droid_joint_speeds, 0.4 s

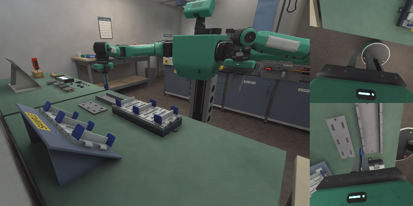R joints 84 49 -77 90 -94 98 -49, 643 -313 157, 0 0 -100, -100 0 0, 5. L joints 94 80 -80 128 -81 100 50, 417 378 210, 0 -1 -100, 1 -100 1, 26. Torso joints 600. Base. Camera 1155 556 409, -69 -61 -38, -66 75 0

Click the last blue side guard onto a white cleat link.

[-0.05, -0.19, 0.01, 0.55, 0.01, 0.03, 0.76, 1.00, 0.00, 0.00, 0.00, 0.00, 0.00, 0.00, 0.00, 0.76, 0.000, 0.000, 0.000, 0.000]
